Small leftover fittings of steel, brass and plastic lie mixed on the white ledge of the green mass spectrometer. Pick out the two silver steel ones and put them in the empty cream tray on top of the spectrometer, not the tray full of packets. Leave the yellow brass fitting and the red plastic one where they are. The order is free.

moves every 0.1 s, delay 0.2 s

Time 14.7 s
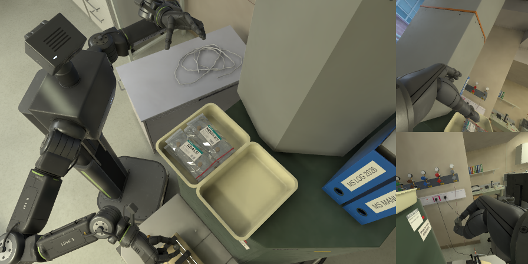C563 R486706271584553516531478407005t513526604i513550606m505538554r492535549l482534544e375714269 L490642395513510401410543493081t513510603i518411604m503411605r489410602l476412586e475702489

R537442521503495504500
R541446524503495505500t500508499i501491497r500501499l500501500
R546455529503495506500
R550464533502495507500
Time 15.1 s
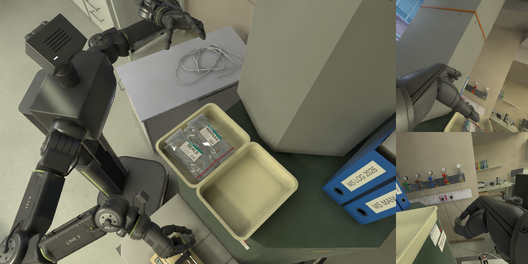C563 R498686276580556523538484409005t513526604i513550606m505538554r492535548l482534544e390694268 L490642395513510401410543493081t513510603i518411604m503411605r489410602l476412586e475702489

R554478537502496508500
R556491539502496509500
R555508539501496508500
R551524536501497507500
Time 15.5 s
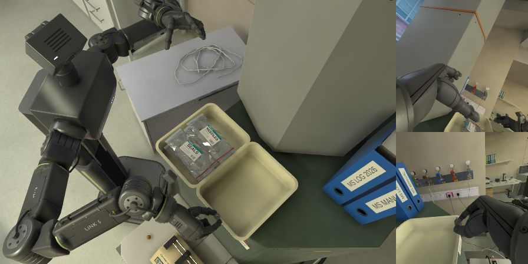C563 R515675287573562529544491411005t512526605i513549606m505538554r492536548l482535544e407675275 L490642395513510401410543492081t513510603i518411604m503411605r489410602l476412586e475702489

R541539529500497506500
R530547521e532507510
R518544512500499502500t502508497
R508535506
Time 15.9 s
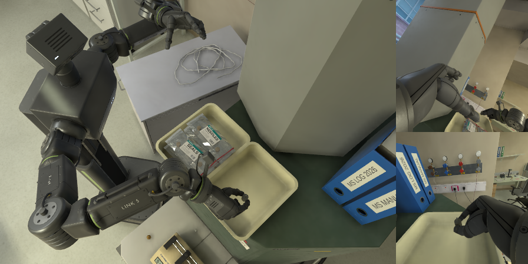C563 R532683298566568533548496412005t512526605i513549606m505538554r492536548l482535544e422671282 L491642396513510401410543492081t513510603i518411604m503411605r489410602l476412586e475702489

R502524503
R500515501
R499508501
hold
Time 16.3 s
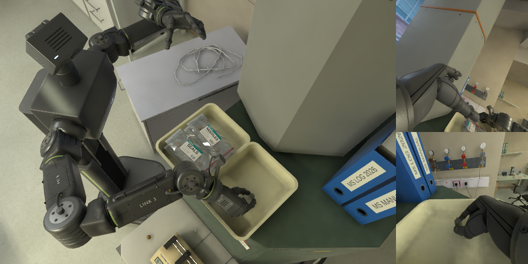C563 R536695300565569533549496413005t512526604i513549606m505538554r492536548l482535544e424674281 L490642395513510401410543493081t513510603i518411604m503411605r489410602l476412586e474702489

R499501501
hold
hold
Rt501504499i501496499
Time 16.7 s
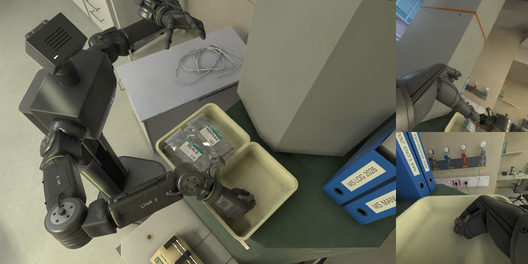C563 R536696301565569533549496413005t512526604i513549606m505538554r492536548l482535544e425674281 L490642396513510401410543493081t513510603i518411604m503411605r489410602l476412586e474702489

R499500501t499500500i500501500
Rt500499500e501496503
Rt500499500i499502500
Rt500498500i499502500
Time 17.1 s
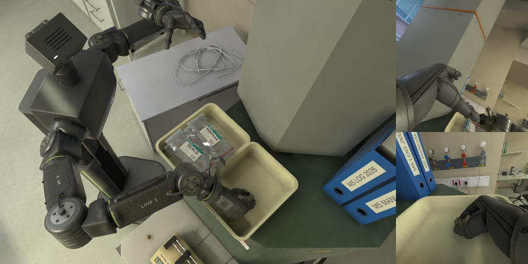C563 R536696301565569533549496413007t512525604i513550606m505538554r492536548l482535544e425674281 L490642395513510401410543493081t513510603i518411604m503411605r489410602l476412586e475702489

Rt500497500i499503500
R498500500t501493500i500509500m500500502r500500501l500500501
Rt501495500m500501503r500500503l500498504
Rm500499505r500499503
